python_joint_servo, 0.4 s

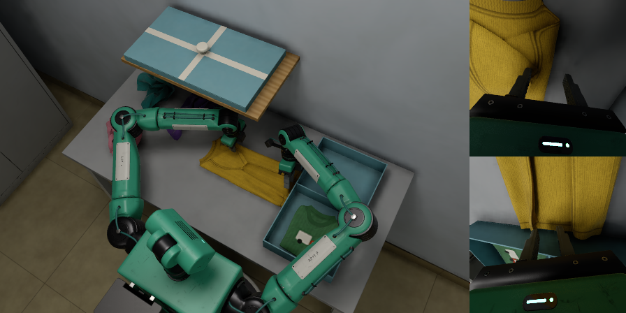R joints 113 23 -108 89 124 -100 -35, 546 -110 53, -34 -15 -93, 93 8 -35, 31. L joints 106 37 -97 101 94 -86 -26, 612 155 32, 17 1 -99, 99 0 17, 56. Torso joints 385. Base. Camera -96 -393 1452, 39 32 -86, 52 -85 -8
right.servo_j([1.980, 0.408, -1.882, 1.553, 2.172, -1.750, -0.610])
right.gripper.move(0.031)
left.servo_j([1.849, 0.648, -1.690, 1.768, 1.638, -1.505, -0.455])
left.gripper.move(0.056)
torso.move(0.385)
base.move(0.000, 0.000, 0.000)

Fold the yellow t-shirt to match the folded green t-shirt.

right.servo_j([2.034, 0.478, -1.848, 1.668, 2.083, -1.615, -0.502])
right.gripper.move(0.035)
left.servo_j([1.853, 0.628, -1.678, 1.695, 1.650, -1.524, -0.506])
left.gripper.move(0.053)
